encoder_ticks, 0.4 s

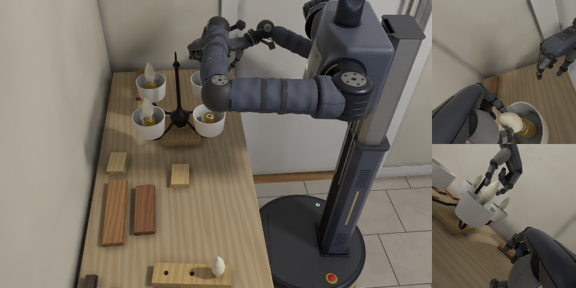R joints -29 24 35 131 79 -55 -41, 393 -325 962, 47 24 -85, 76 38 53, 32, tips 15 14 124, 15 79 126, 6 44 74, -10 40 66, -21 39 60. L joints 91 5 -87 97 68 -63 42, 456 -169 1067, 0 0 -100, -57 82 0, 13, tips 13 -28 124, 15 -66 125, 7 -45 70, -10 -42 62, -22 -41 56. Torso joints 740. Base. Camera 389 1093 1894, 2 -72 -69, -100 -3 0
1717,2316,2447,3534,2942,1424,1584,32,15,14,124,15,79,126,6,44,74,-10,40,66,-21,39,60,3085,2109,1053,3153,2824,1327,2521,13,13,-28,124,15,-66,125,7,-45,70,-10,-42,62,-22,-41,56,740,0,0,2048

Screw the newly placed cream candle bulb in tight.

1718,2316,2446,3534,2942,1424,1585,32,15,14,124,15,79,125,6,44,75,-10,40,66,-21,40,60,3085,2109,1053,3152,2824,1327,2520,0,9,-48,120,22,-47,119,7,-45,69,-10,-42,62,-22,-41,56,740,0,0,2048
